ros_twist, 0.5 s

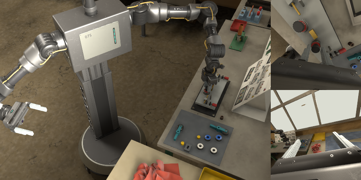R 453 -440 463, 70 71 -7, 71 -70 -5, 110. L 418 519 94, 0 0 -100, 97 -24 0, 35. Camera 1327 -417 1435, -61 30 -73, 49 87 -5

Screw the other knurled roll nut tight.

right_twist: {linear: {x: 0.000, y: 0.000, z: 0.000}, angular: {x: 0.00, y: 0.00, z: 0.00}}
right_gripper: {position: 0.110}
left_twist: {linear: {x: 0.000, y: 0.001, z: 0.002}, angular: {x: 0.00, y: 0.00, z: 2.14}}
left_gripper: {position: 0.035}
